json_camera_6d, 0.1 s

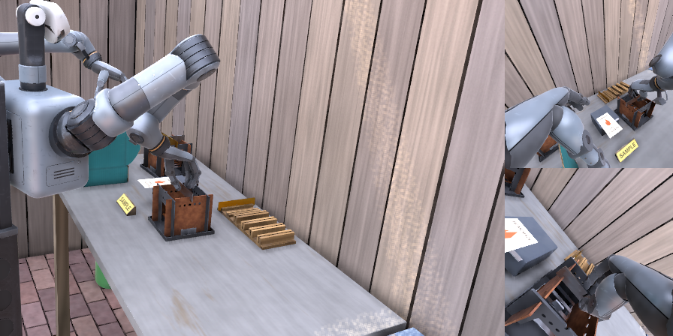R -210 49 1642, 13 96 25, 81 -24 54, 16, tips 17 30 124, 25 63 125, 6 63 125, -14 62 121. L -452 -226 1784, 9 99 -11, -95 5 -31, 96, tips 17 13 122, 29 -106 123, 6 -107 125, -18 -107 121. Camera 751, 10 -94 -33
{"right": {"position": [-0.210, 0.049, 1.642], "rotation": [-0.578, -0.130, 0.805, 0.806, -0.244, 0.539], "gripper": 0.016, "thumb": [0.017, 0.030, 0.124], "index": [0.025, 0.063, 0.125], "middle": [0.006, 0.063, 0.125], "ring": [-0.014, 0.062, 0.121]}, "left": {"position": [-0.452, -0.226, 1.784], "rotation": [0.306, -0.130, -0.943, -0.948, 0.053, -0.315], "gripper": 0.096, "thumb": [0.017, 0.013, 0.122], "index": [0.029, -0.106, 0.123], "middle": [0.006, -0.107, 0.125], "ring": [-0.018, -0.107, 0.121]}}

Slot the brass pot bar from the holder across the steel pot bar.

{"right": {"position": [-0.210, 0.041, 1.639], "rotation": [-0.579, -0.130, 0.805, 0.806, -0.245, 0.539], "gripper": 0.016, "thumb": [0.017, 0.030, 0.124], "index": [0.025, 0.063, 0.125], "middle": [0.006, 0.062, 0.125], "ring": [-0.014, 0.063, 0.121]}, "left": {"position": [-0.452, -0.226, 1.784], "rotation": [0.306, -0.130, -0.943, -0.948, 0.052, -0.315], "gripper": 0.096, "thumb": [0.017, 0.013, 0.122], "index": [0.029, -0.106, 0.124], "middle": [0.006, -0.107, 0.125], "ring": [-0.018, -0.107, 0.121]}}
